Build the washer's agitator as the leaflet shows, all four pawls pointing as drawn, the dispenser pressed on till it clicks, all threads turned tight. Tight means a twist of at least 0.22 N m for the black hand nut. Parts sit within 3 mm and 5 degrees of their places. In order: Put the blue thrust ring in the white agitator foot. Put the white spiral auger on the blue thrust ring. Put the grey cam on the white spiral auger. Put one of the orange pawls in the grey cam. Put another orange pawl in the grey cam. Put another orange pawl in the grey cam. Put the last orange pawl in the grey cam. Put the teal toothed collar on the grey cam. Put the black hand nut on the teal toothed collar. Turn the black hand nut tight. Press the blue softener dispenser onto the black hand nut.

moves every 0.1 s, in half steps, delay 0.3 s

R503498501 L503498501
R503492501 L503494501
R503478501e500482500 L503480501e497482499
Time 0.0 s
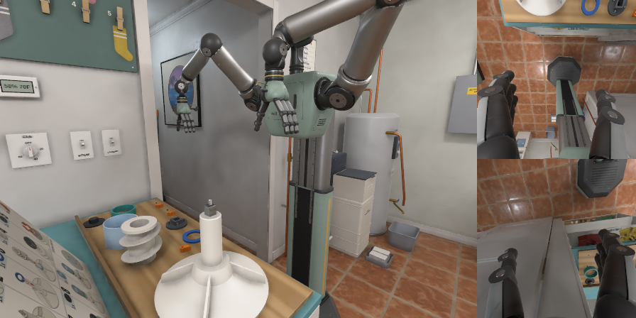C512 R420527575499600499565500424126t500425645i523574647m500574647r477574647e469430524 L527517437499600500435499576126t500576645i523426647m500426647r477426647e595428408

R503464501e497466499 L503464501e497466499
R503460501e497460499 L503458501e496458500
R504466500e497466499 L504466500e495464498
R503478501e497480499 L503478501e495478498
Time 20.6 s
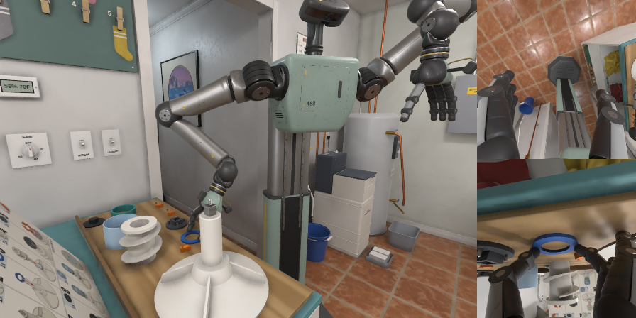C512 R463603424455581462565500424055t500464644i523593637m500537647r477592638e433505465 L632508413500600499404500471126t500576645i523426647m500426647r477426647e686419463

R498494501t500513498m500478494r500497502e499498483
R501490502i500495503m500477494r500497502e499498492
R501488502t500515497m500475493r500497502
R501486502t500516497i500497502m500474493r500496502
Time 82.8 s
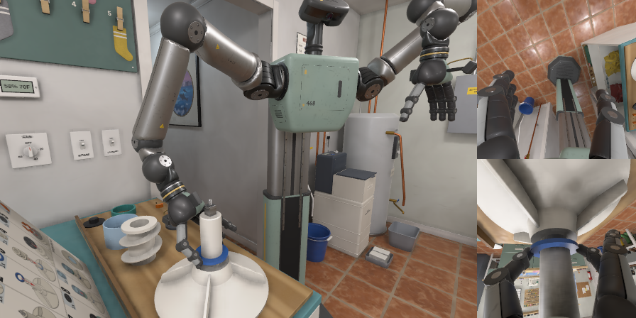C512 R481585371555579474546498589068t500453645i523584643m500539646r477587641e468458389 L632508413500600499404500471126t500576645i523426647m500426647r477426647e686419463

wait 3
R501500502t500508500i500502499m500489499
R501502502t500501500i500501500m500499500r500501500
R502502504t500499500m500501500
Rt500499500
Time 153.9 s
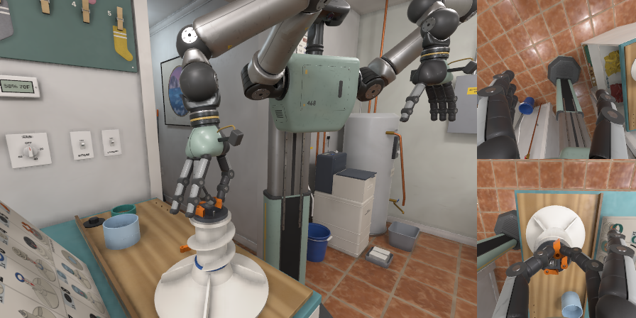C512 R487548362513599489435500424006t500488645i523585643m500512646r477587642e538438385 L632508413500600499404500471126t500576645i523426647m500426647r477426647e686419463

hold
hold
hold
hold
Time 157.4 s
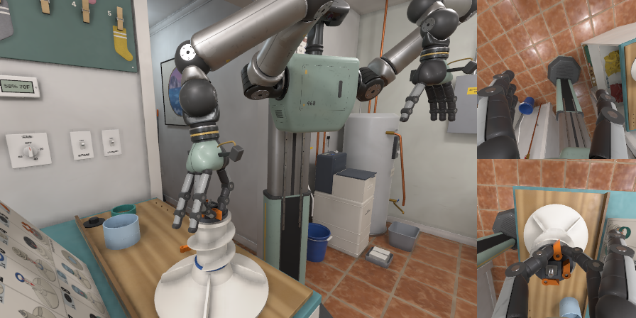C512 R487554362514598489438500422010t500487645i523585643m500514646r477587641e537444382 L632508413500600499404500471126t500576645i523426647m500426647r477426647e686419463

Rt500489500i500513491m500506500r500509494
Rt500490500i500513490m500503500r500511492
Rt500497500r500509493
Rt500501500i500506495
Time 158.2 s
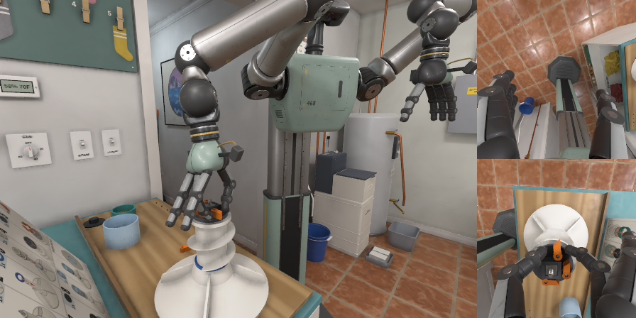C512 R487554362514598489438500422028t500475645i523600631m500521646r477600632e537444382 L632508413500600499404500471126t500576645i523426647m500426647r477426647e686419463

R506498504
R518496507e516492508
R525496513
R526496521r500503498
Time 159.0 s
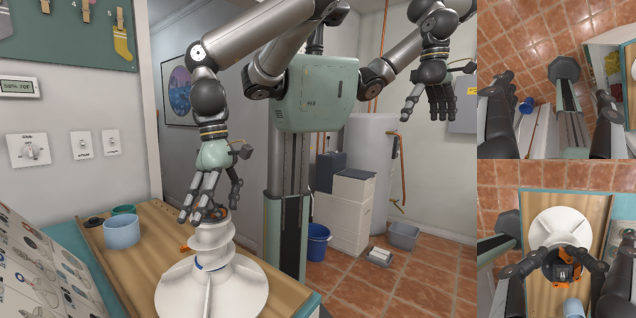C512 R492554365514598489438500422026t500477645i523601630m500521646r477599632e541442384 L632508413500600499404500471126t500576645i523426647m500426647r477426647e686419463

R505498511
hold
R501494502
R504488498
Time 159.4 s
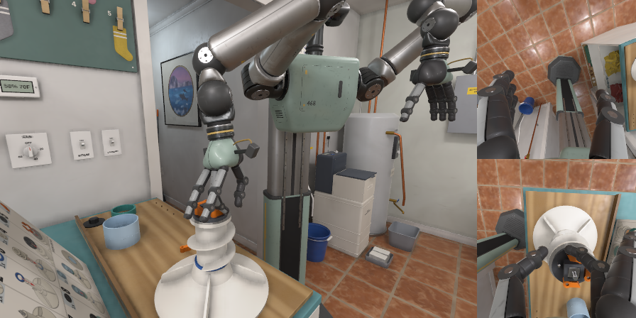C512 R495554369514598489438500422026t500477645i523601630m500521646r477602629e544442385 L632508413500600499404500471126t500576645i523426647m500426647r477426647e686419463

R501474502
R490456513
R480450526
R475460532e485470511
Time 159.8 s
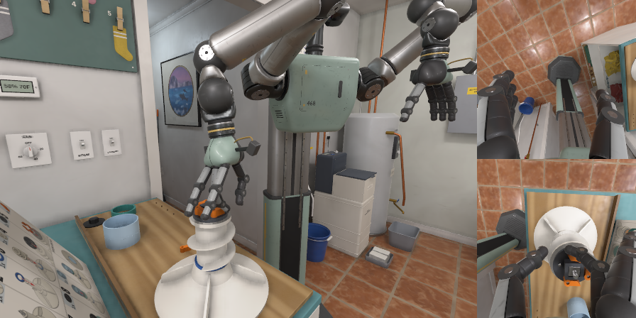C512 R495552369514598489438500422026t500477645i523601630m500521646r477602629e545441386 L632508413500600499404500471126t500576645i523426647m500426647r477426647e686419463

R479478526e485480506
R488490514
hold
hold
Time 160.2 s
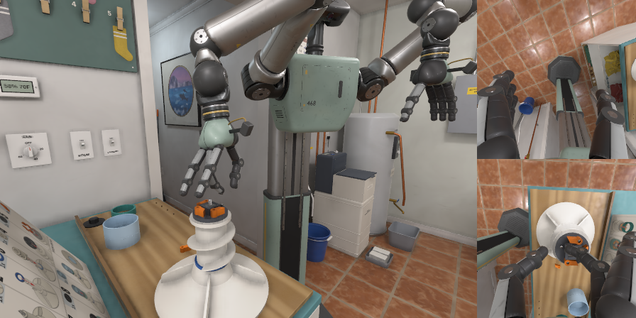C512 R491543374514598489438500422026t500477645i523601630m500521646r477602629e543435389 L632508413500600499404499471126t500576645i523426647m500426647r477426647e686419463

hold
hold
hold
hold
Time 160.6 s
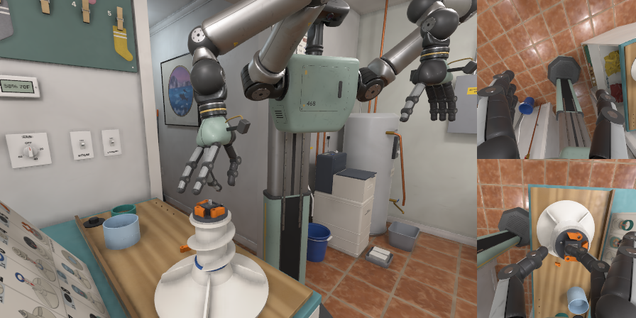C512 R491543374514598489438500422026t500477645i523601630m500521646r477602629e542434389 L632508412500600499404500471126t500576645i523426647m500426647r477426647e686419463

hold
R491498510503510501500t500499500m500501500
R478496520504522500500
R461502536506536500500
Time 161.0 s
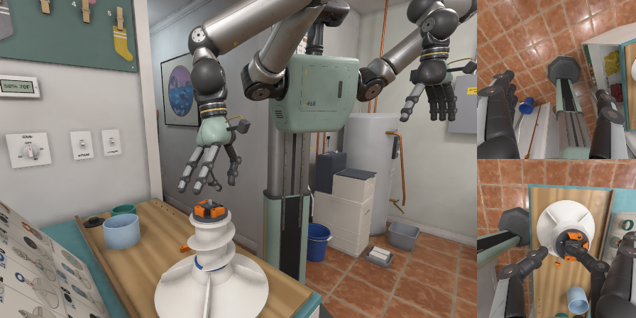C512 R491543374514598489438500422026t500477645i523601630m500521646r477602629e542434389 L632508413500600499404500471126t500576645i523426647m500426647r477426647e686419463

R447510548508550499500
R444526552510558498500
R450538545511562500500
R462544533509562501500e460524478
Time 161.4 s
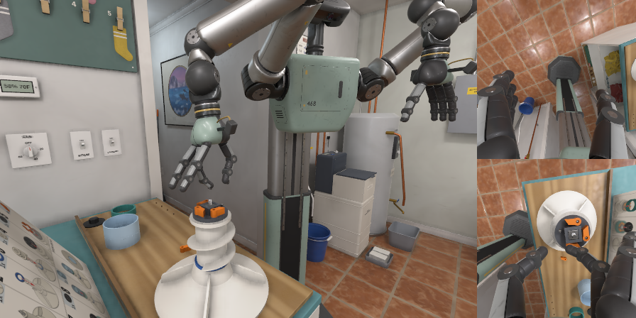C512 R485543380512599490423503436028t500476645i523601630m500522646r477602629e539433388 L632508413500600499404499471126t500576645i523426647m500426647r477426647e686419463

R472548527509564501500e464526481
R473556529509564501500e464538476
R472562531510564502500e462544477
R467564531508566503500
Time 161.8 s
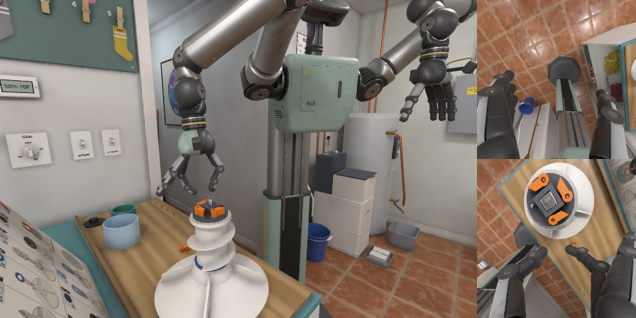C512 R475552388509599493403508479028t500476645i523601630m500522646r477602629e528437383 L632508413500600499404500471126t500576645i523426647m500426647r477426647e686419463

R467566531505566502500
R467566531505564502500
R467564531506564504500
R469562530506564504500
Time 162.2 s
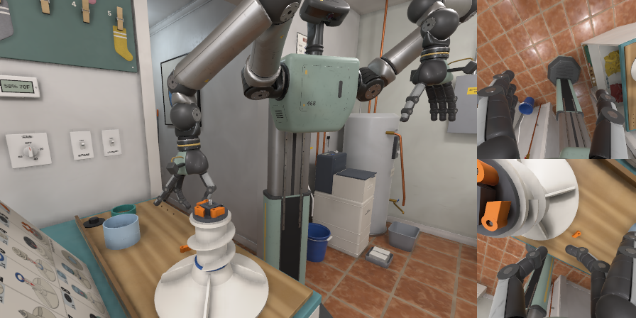C512 R468566394506600496404507528028t500476645i523601630m500522646r477602629e519446378 L632508413500600499404499471126t500576645i523426647m500426647r477426647e686419463

R470564532504564505500
R475556528504558505500
R481546521503548503500e467530499
R488542514501528502500
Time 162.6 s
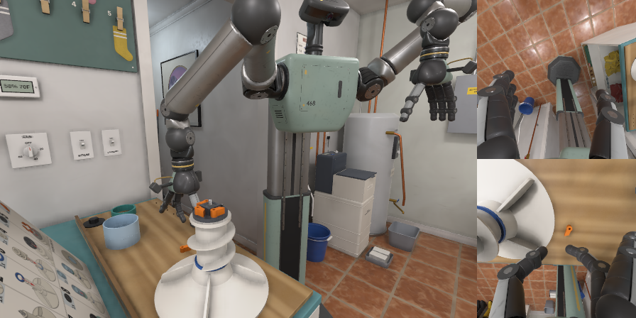C512 R461580401503600498429503570028t500476645i523601630m500522646r477602629e508458375 L632508413500600499404499471126t500576645i523426647m500426647r477426647e686419463

R495538509
R500524504501502502500
hold
R503498501
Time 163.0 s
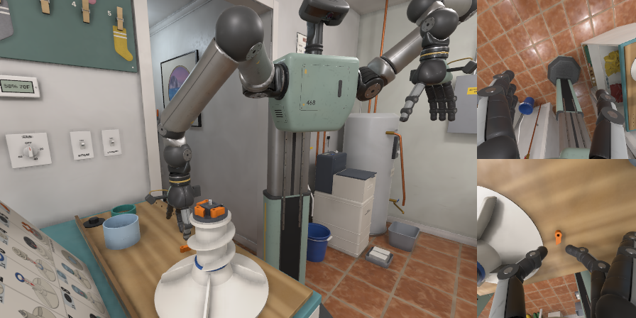C512 R457591405501600500451500587028t500476645i523601630m500522646r477602629e500466375 L632508413500600499404500471126t500576645i523426647m500426647r477426647e686419463

hold
hold
hold
R502510504498502501500t500502500m500499500
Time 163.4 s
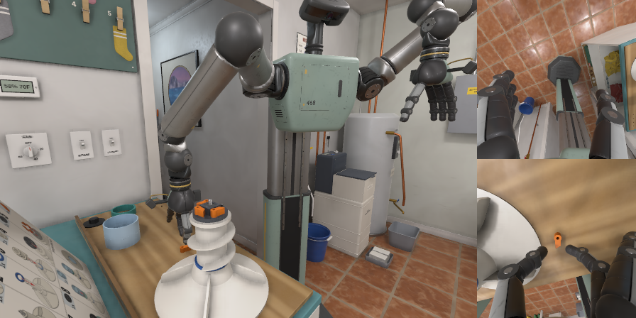C512 R457593405500600500452500588028t500476645i523601630m500522646r477602629e499468375 L632508412500600499404500471126t500576645i523426647m500426647r477426647e686419463

R502522504498504501500m500497499r500500501
R500528506500504500500t500506498i500499501m500490497r500497503
R500528506500504500500t500501500i500501499m500500501r500499500
R502526504500504500500t500504499i500500499m500495499r500499501
R503520501t500499501i500502498m500503501r500504496
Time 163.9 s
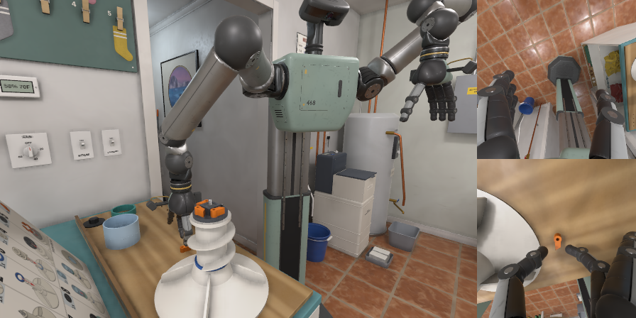C512 R457596405500600500453500588026t500477645i523601630m500521646r477603629e499470375 L632508413500600499404500471126t500576645i523426647m500426647r477426647e686419463

R501512502i500503497r500504496
hold
Rm500502501r500502498
Rt500501500i500503497m500499500r500503497
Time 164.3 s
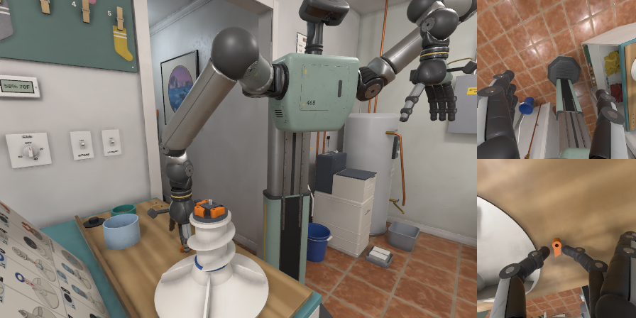C512 R457602405500600500455500589019t500480644i523599632m500517645r477600632e497475375 L632508413500600499404500471126t500576645i523426647m500426647r477426647e686419463

Rt500505500m500496500
hold
Rt500505500m500496500
Rt500505500m500496500
Rt500505500m500496500
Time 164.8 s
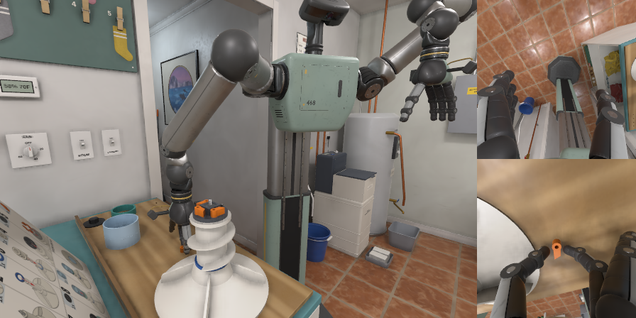C512 R457602405500600500455500589018t500481645i523599632m500517646r477599632e497476375 L632508413500600499404500471126t500576645i523426647m500426647r477426647e686419463

Rt500505500m500496500
Rt500501500m500499500
Rt500504498i500502498m500492497r500502498
Rt500509496i500499501m500485493r500499501
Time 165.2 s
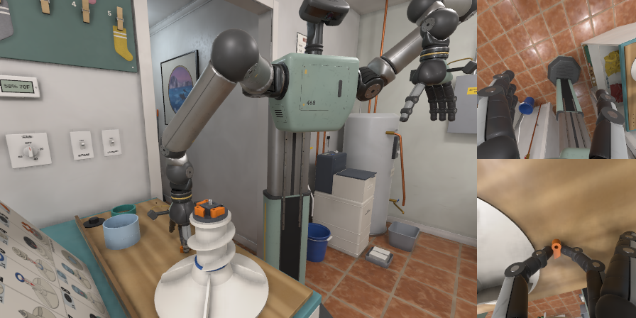C512 R457602405500600500455500589010t500486645i523599632m500514647r477599632e497476375 L632508413500600499404500471126t500576645i523426647m500426647r477426647e686419463

Rt500512494i500496503m500481491r500496503
Ri500494504r500495504
Rt500512495i500494504m500482492r500494504
Ri500493504r500494504
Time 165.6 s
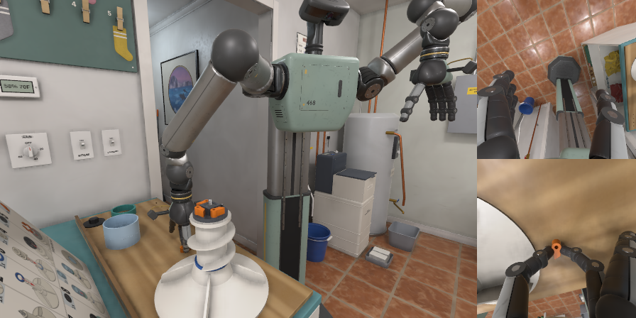C512 R457602405500600500455500589007t500487645i523598634m500512646r477597634e497476375 L632508413500600499404500471126t500576645i523426647m500426647r477426647e686419463

Ri500493504r500495503
Ri500493504r500494504
Ri500493504r500494504
Ri500493504r500495503
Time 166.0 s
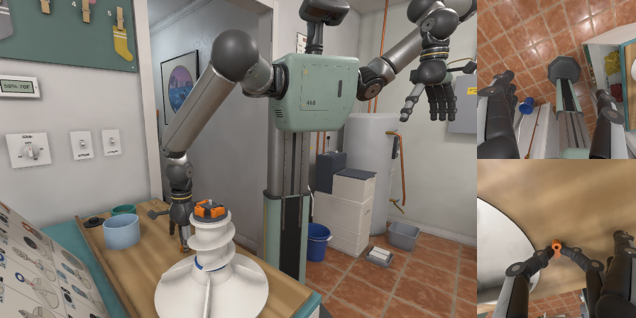C512 R457602405500600500455500589006t500488644i523589639m500512646r477590639e497476375 L632508413500600499404500471126t500576645i523426647m500426647r477426647e686419463

Ri500493503r500498501
R501494502
R501480502r500499500
R503464501
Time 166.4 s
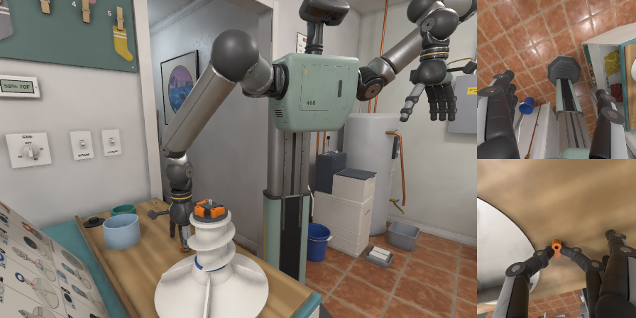C512 R457602405500600500455500589006t500488644i523581644m500512646r477584643e497476375 L632508413500600499404500471126t500576645i523426647m500426647r477426647e686419463

R509454501500496500500r500498501
R520446500500494500500r500497501e526452500
R534434499500490500500e544442501
R545424494500486500500e558432504
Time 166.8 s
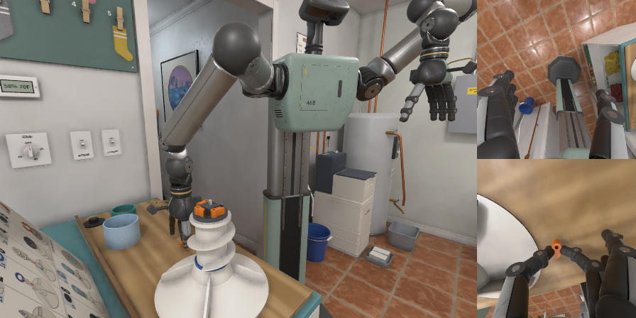C512 R457597405500600500455500589006t500488644i523577645m500512646r477583643e498473374 L632508412500600499404500471126t500576645i523426647m500426647r477426647e686419463

R553418493500484500500r500498501
R557416491500484500500
R557416491500484500500
R554416490500482500500
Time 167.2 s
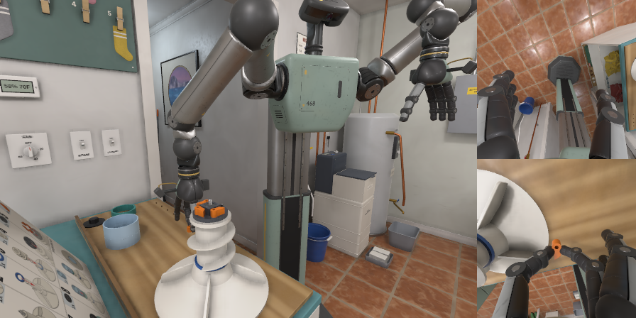C512 R465583404500600500447500585006t500488644i523577645m500512646r477580644e507460375 L632508412500600499404500471126t500576645i523426647m500426647r477426647e686419463

R552418480502480499500
R551420468502480499500e588430554
R546430450500484500500
R543438436500486500500
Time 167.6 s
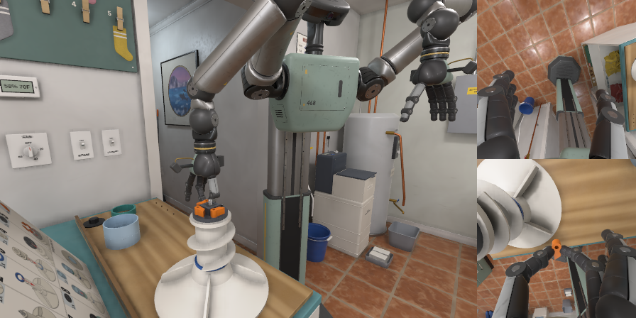C512 R477565401499600500437500577006t500488644i523577645m500512646r477578645e525444380 L632508413500600499404500471126t500576645i523426647m500426647r477426647e686419463

R537448428501484497500
R532458426501484497500
R522470439500488500500
R512484456500492500500
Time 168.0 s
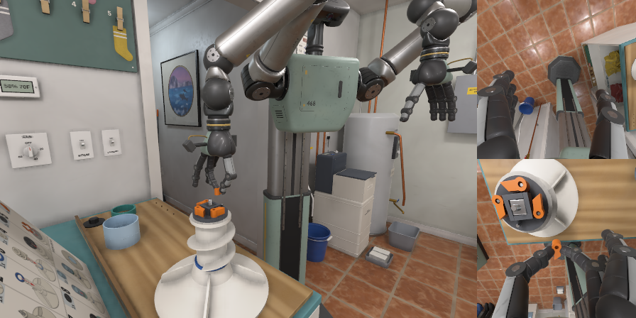C512 R487550389499600500428500569006t500488644i523577645m500512646r477578645e543431391 L632508413500600499404500471126t500576645i523426647m500426647r477426647e686419463

R499504472
R491518484e482510484
R493516494497500499500
hold
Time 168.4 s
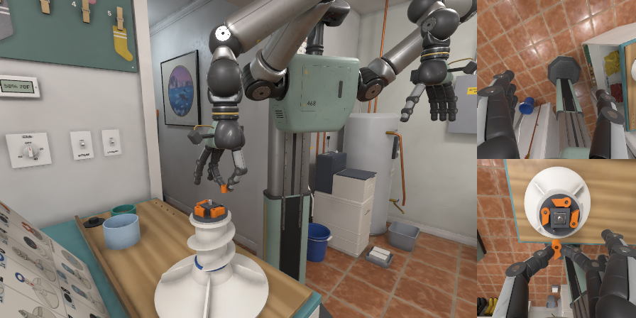C512 R491545376500600500422499563006t500488644i523577645m500512646r477578645e549429395 L632508413500600499404499471126t500576645i523426647m500426647r477426647e686419463

R499498503
hold
hold
hold
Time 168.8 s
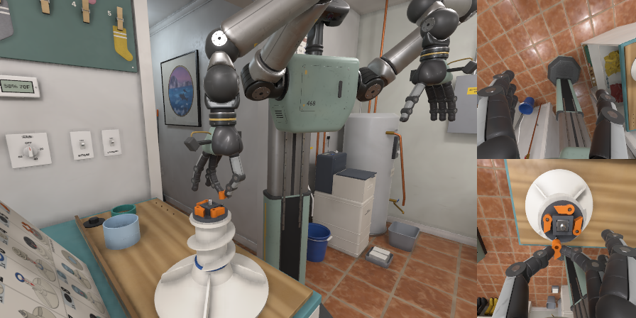C512 R490548375500600500422500563006t500488644i523577645m500512646r477578645e547430393 L632508413500600499404500471126t500576645i523426647m500426647r477426647e686419463

hold
R498508501
R497514499500502500500
R498510501
hold
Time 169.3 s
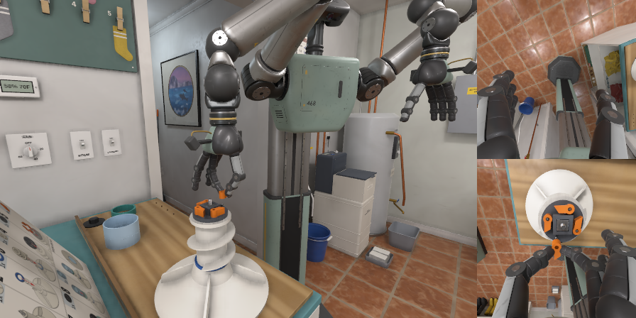C512 R490548375500600500422500563006t500488644i523577645m500512646r477578645e547430393 L632508413500600499404499471126t500576645i523426647m500426647r477426647e686419463

hold
hold
hold
R501500502503500503500
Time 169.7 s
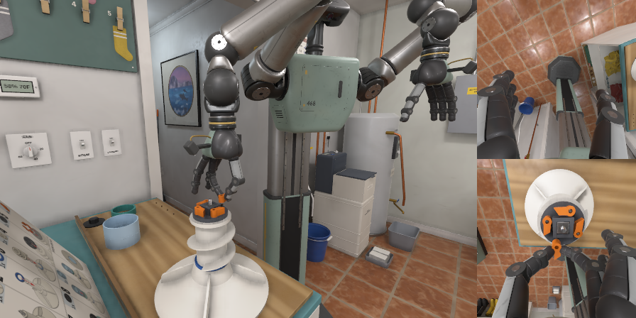C512 R490550374500600500423500564006t500488644i523577645m500512646r477578645e546432392 L632508413500600499404500471126t500576645i523426647m500426647r477426647e686419463

R501500502505498507500
R501498502505498507500
R501498502504500505500
R501498502502500504500
hold
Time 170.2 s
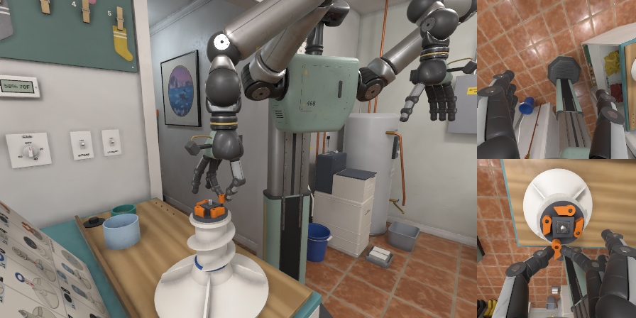C512 R490550374498600502422497563006t500488644i523577645m500512646r477578645e548433392 L632508413500600499404500471126t500576645i523426647m500426647r477426647e686419463

hold
hold
hold
R499504503
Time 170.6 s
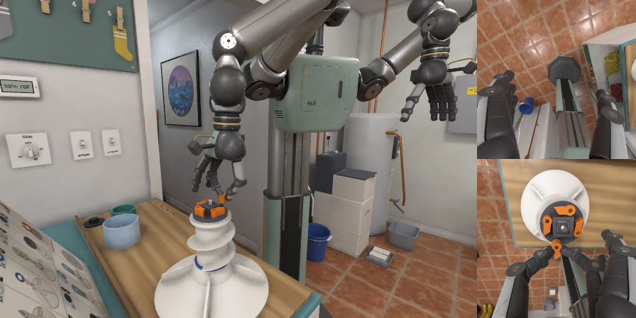C512 R490550374495600503422494563006t500488644i523577645m500512646r477578645e551433393 L632508413500600499404499471126t500576645i523426647m500426647r477426647e686419463

R498510501
R498512501
R499512503
R499514503
R499514503
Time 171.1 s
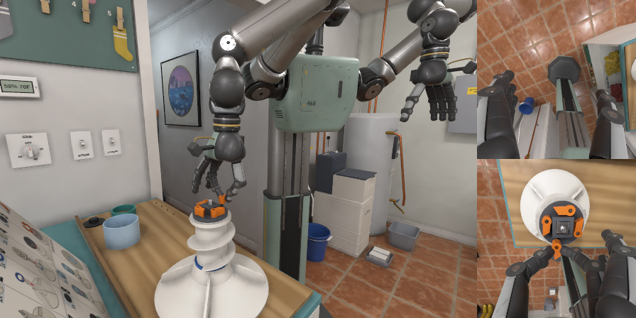C512 R490551374495600504422494563006t500488644i523577645m500512646r477578645e550434392 L632508413500600499404499471126t500576645i523426647m500426647r477426647e686419463

R499508503
hold
hold
Rt500508497m500486494
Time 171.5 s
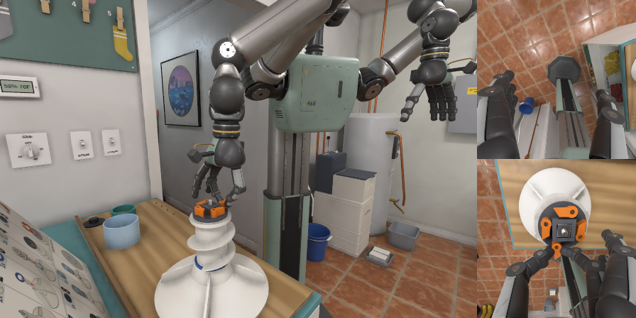C512 R490554374495600504422494563006t500488644i523577645m500512646r477578645e550436391 L632508413500600499404499471126t500576645i523426647m500426647r477426647e686419463

Rt500503499m500495498
Rt500499500m500501500
hold
Rt500499500
Rt500499500m500500499
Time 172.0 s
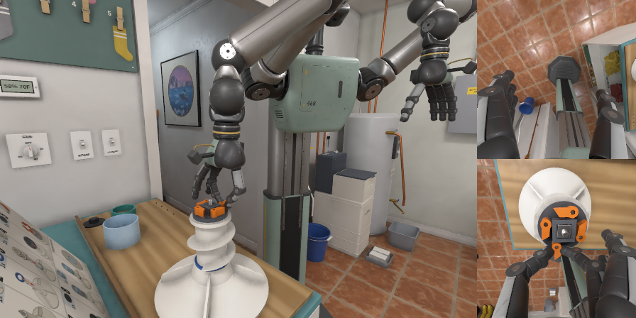C512 R490554374495600503422494563007t500488644i523577645m500513646r477578645e550437391 L632508413500600499404499471126t500576645i523426647m500426647r477426647e686419463

Rt500496500i500502499m500503500r500502499
Rt500491500i500509495m500507500r500509495
Ri500514493m500507500r500515491
Ri500518490m500504500r500516490
Ri500512492r500515490
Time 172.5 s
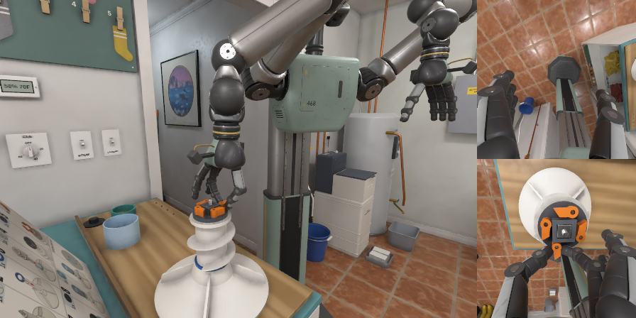C512 R490554374495600503422494563012t500485645i523578645m500515646r477578645e550437391 L632508413500600499404499471126t500576645i523426647m500426647r477426647e686419463

Ri500510492r500510493
Rr500506495
Ri500505496
hold
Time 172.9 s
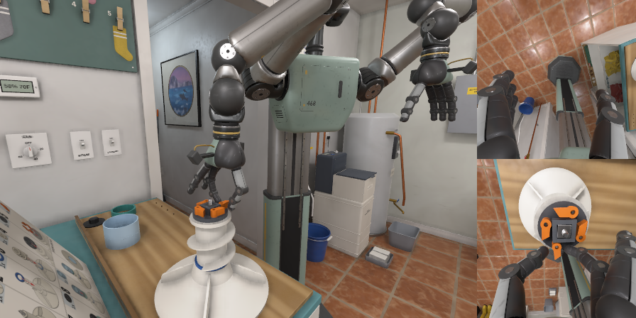C512 R490554374495600503422494563025t500478645i523596635m500521646r477596634e550437391 L632508413500600499404499471126t500576645i523426647m500426647r477426647e686419463

Rr500503497
R500498504
R497498514
R493498525
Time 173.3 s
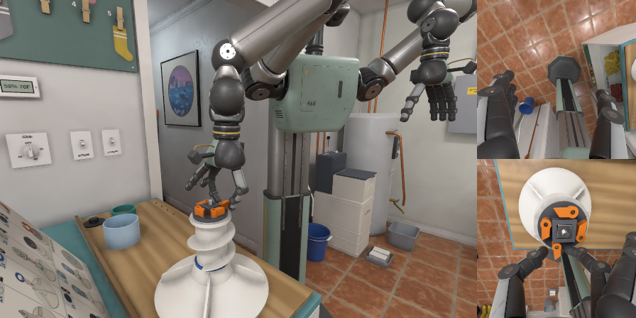C512 R490554374495600503422494563026t500477645i523602629m500521646r477599632e550437391 L632508413500600499404499471126t500576645i523426647m500426647r477426647e686419463

R486498530
R481498527
R481498521e482496494
R481498517
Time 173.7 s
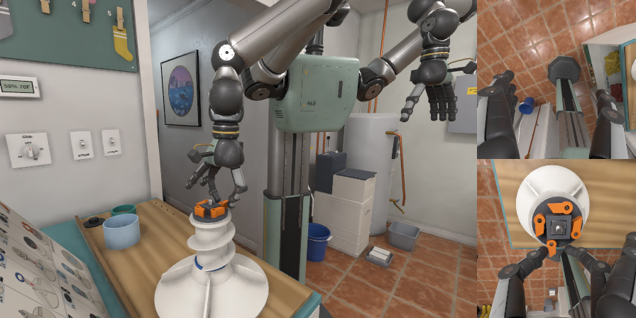C512 R489554377495600503422494563026t500477645i523602629m500521646r477600632e550437391 L632508413500600499404499471126t500576645i523426647m500426647r477426647e686419463

R480498515
R482500514
R489500511
R496498506
